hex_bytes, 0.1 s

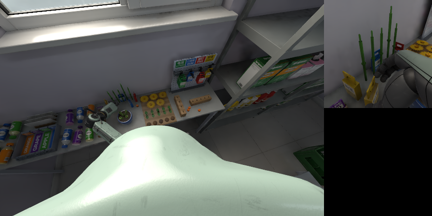R -433 778 448, -41 82 41, 71 0 71, 65, tips 19 14 148, 31 98 150, 9 98 150, -14 48 79. Base. Camera 1679, 0 87 50, 100 0 0

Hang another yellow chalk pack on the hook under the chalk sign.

80380284C8008008006F0800800800800800800800800800800800800800800800
